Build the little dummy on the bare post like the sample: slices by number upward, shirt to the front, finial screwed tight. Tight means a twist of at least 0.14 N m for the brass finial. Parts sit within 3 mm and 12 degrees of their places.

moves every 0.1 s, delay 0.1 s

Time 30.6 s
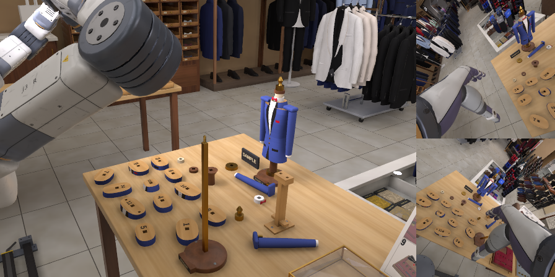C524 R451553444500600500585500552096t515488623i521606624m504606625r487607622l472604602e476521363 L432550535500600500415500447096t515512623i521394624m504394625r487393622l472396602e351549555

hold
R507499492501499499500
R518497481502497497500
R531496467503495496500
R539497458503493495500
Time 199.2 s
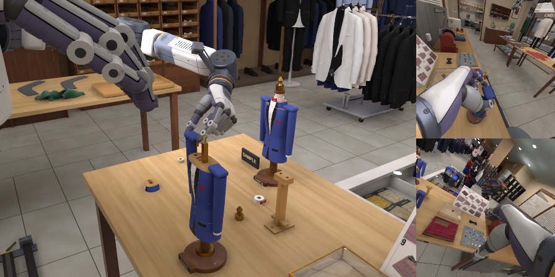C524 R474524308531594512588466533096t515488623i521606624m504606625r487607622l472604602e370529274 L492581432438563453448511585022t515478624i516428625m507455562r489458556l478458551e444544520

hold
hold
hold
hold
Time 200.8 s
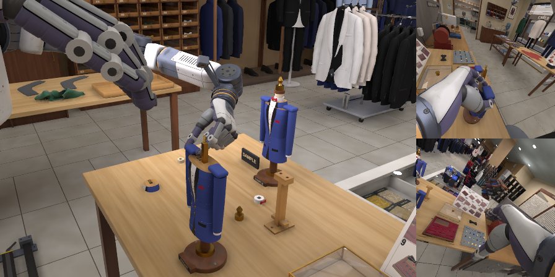C524 R473524309531594512588466533096t515488623i521606624m504606625r487607622l472604602e370529274 L492587431436562455449510586022t515478624i516428625m507455562r489458556l478458551e445549517

hold
L500500500501499500500
L499500500501498500500
hold
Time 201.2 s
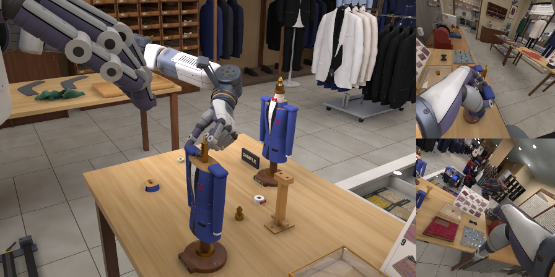C524 R473524309531594512588466533096t515488623i521606624m504606625r487607622l472604602e370529274 L492588431436563455448509585022t515478624i516428625m507455562r489458556l478458551e444549518

Lt502483496i501517496
L500499500t500494499i500506499
Lt500501500i500499500
Lt500503500i501497500
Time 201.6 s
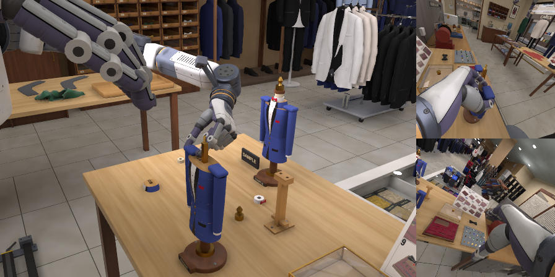C524 R473524309532594512588466533096t515488623i521606624m504606625r487607622l472604602e370529274 L492587432437563454448509585024t515480624i515427625m507455562r489458556l478458551e444549518

Lt500505500i500495500
Lt500507500i500494500m500501505r500500503l501502502
Lt500505500i499496500m500502507r500501504l501502503
Lt500502500m500501508r500502507l501502506
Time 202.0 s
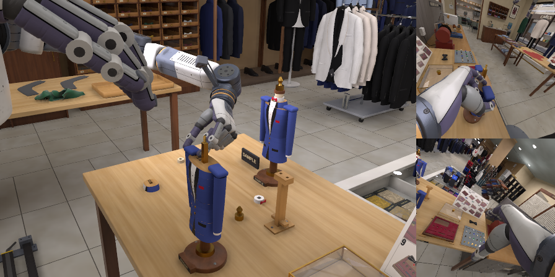C524 R473524309531594512588466533096t515488623i521606624m504606625r487607622l472604602e370529274 L492587432437563454448509585032t515486624i515421625m507456567r490458558l479460553e444549518

L500493500m500500506r500500504
L501481500m499500504r500500504
L503475507500497499500t500502500i500497500m499500503l500500502
L504480519501493499500r500500502l500500502
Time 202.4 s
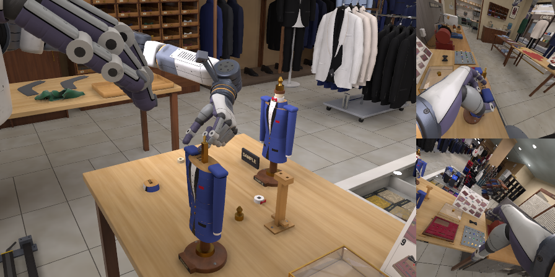C524 R474524308531594512588466533096t515488623i521606624m504606625r487607622l472604602e370529274 L492582432437563454447510584033t515486624i515420625m506457573r490459564l479461558e444547519

L498494531503487498500t500502500m500500501
L487511536504482496500r500501501e461491545
L477524538505478496500
L473529538506476496500r500501501
